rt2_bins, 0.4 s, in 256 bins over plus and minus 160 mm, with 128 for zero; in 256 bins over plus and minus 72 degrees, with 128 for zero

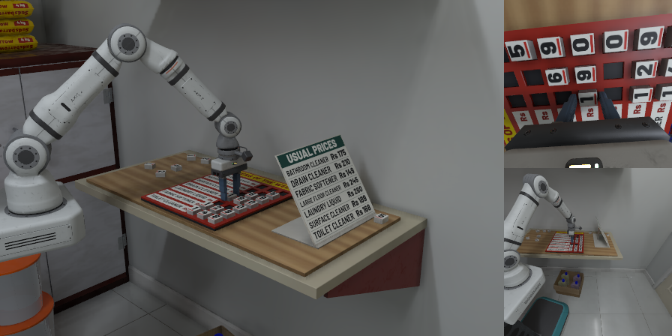R 609 -131 903, 1 0 -100, -96 -28 -1, 43. Base. Camera -110 -1522 1501, 47 82 -31, 86 -50 -1

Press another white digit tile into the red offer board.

0 128 128 134 128 128 128 165 128 128 128
